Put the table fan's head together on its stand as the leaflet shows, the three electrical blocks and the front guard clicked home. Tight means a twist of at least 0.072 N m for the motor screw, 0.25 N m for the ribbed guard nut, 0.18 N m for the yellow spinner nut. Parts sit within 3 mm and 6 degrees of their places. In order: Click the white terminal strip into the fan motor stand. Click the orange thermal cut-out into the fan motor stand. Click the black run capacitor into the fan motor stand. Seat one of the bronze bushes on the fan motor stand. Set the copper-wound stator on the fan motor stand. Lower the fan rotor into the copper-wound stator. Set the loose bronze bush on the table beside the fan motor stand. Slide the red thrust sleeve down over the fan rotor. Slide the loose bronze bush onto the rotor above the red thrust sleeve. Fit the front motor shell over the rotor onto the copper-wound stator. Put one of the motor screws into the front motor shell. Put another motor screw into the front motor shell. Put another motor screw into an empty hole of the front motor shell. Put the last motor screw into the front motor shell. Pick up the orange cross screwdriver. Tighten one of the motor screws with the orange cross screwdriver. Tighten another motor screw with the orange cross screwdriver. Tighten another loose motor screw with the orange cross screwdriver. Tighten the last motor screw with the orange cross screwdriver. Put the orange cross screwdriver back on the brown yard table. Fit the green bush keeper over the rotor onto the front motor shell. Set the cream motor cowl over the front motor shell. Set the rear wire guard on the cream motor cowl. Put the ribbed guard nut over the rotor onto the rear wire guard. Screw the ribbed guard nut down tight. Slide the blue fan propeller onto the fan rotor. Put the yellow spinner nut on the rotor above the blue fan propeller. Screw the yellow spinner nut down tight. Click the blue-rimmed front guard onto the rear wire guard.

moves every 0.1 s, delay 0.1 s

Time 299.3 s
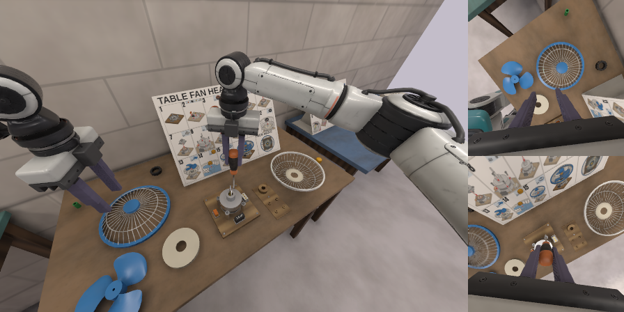C543 R500592340500600500599500487029e566536307 L423590305500600500487500599050e370528251

R500501500500544500500
R500501500500552500500
R500501501500553500500e499498500
R501501501500554500500
R501501501500554500500
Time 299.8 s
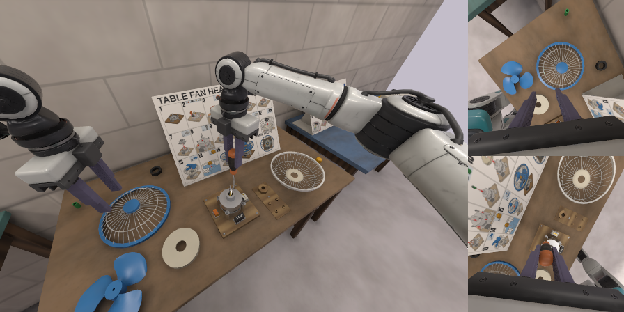C543 R500591341500600500558500419029e566536307 L423589305500600500486500599050e370528251

R501501500500553499500
R501501500500552499500e499498500
R501501500500552499500
R501501500499553500500
R501501500499553499500
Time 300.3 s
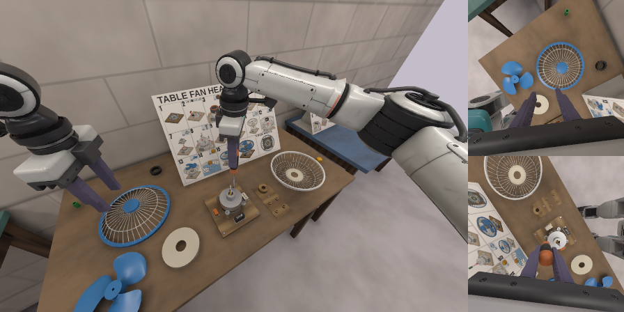C543 R500592341499600500464500407029e566536307 L423589305500600500487500599050e370528251

R501501500500553499500e499499500
R501501499500552499500
R501501500499552500500
R501501500499553500500e500498500
R501501499499553499500
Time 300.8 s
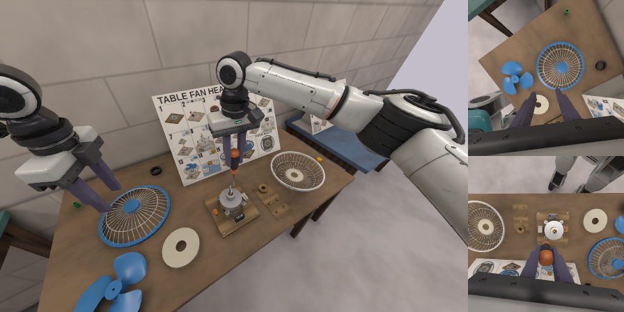C543 R500592341499600500405499470029e566537307 L423590305500600500487500599050e370528251

R500501499500552499500
R500501499500552499500
R501501499499553500500e500500500
R501501499499553500500
R500501499499552500500
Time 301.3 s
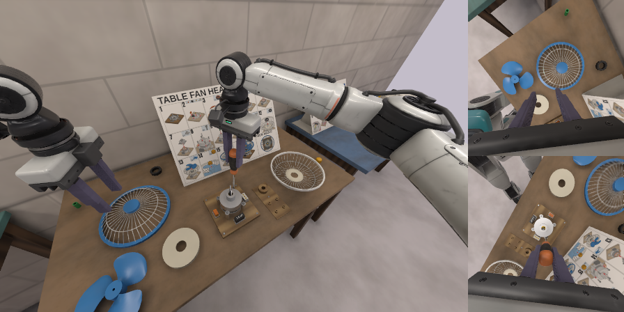C543 R500592340499600500423499563029e567537307 L423590305500600500486500599050e370528251

R500501499499552499500
R500501499499553499500e498498500
R500501499499549500500
R500498499500531500500
R500495499500507499500
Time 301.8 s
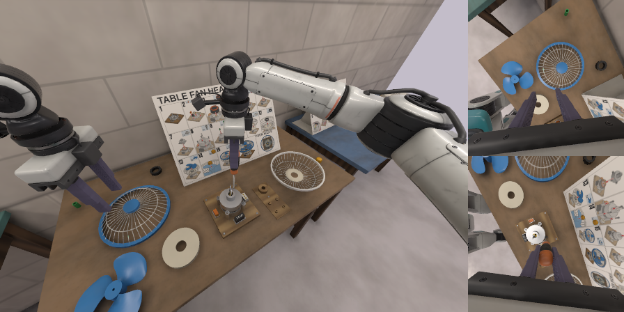C543 R500592340499600500508500600029e567537307 L423590305500600500486500599050e370528251

R500495500499480499500
R499497501499458500500
R500499501500449500500
R501500500500448500500e503497499
R500500500500448500500
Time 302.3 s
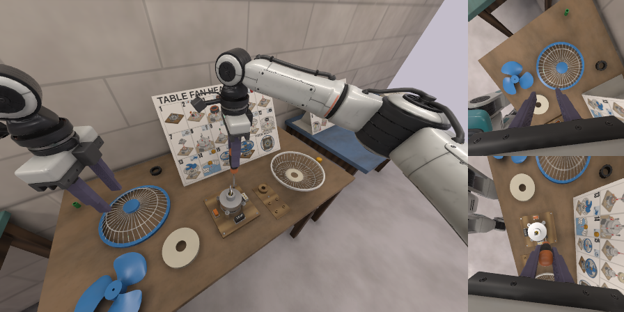C543 R500591340500600500467500594029e566536307 L423590305500600500487500599050e370528251

R500499501500448500500
R500500500500447500500
R500500500500447500500
R500500500500448500500e500498500
R500499500500448500500
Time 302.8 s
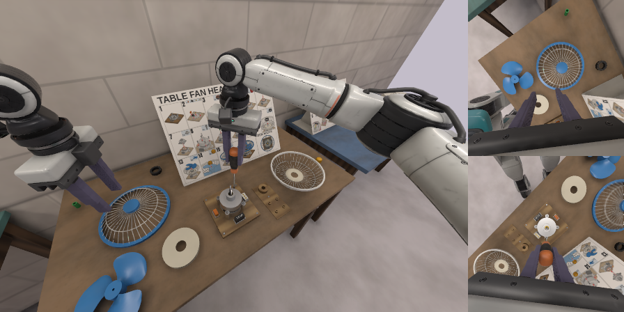C543 R500591340500600500403500524029e566536307 L423590305500600500487500599050e370528251

R500499501500447500500
R500500501500447500500
R499500500500448500500e499498500
R499500500500448500500
R500499500500447500500
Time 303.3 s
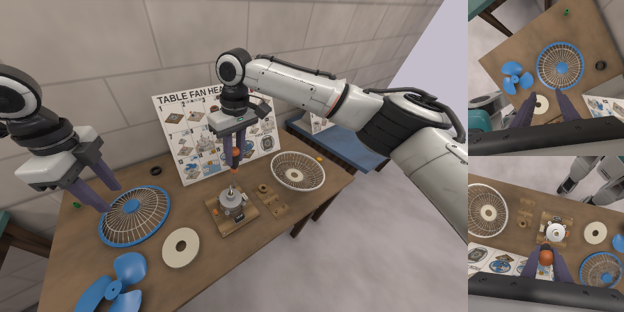C543 R500590340500600500433500426029e566536307 L423590305500600500486500599050e370528251

R500500500500447500500
R500500500500448500500e499497500
R499500500500448500500
R499499500501447500500
R499499499501447500500
